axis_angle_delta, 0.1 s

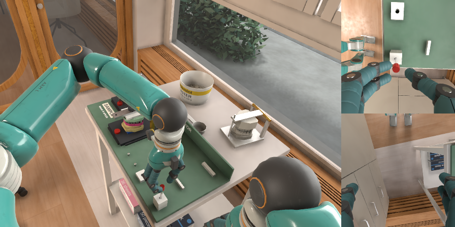R 436 -55 1081, 0 0 -100, 0 100 0, 126, tips 0 -75 146, 12 74 147, -12 74 147. L 416 203 983, 0 0 -100, 99 13 0, 21, tips 0 19 145, 12 -18 147, -12 -18 147. Camera 238 -143 1553, 35 68 -65, 91 -40 7

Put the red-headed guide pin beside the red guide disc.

right position: 0.0 0.0 0.0
left position: 0.1 0.0 -1.3; rotation: -0.07 -0.69 -0.72 0.1; gripper: 2.1; thumb: 0.0 0.0 0.1; index: 0.0 0.0 0.0; middle: 0.0 0.0 0.0
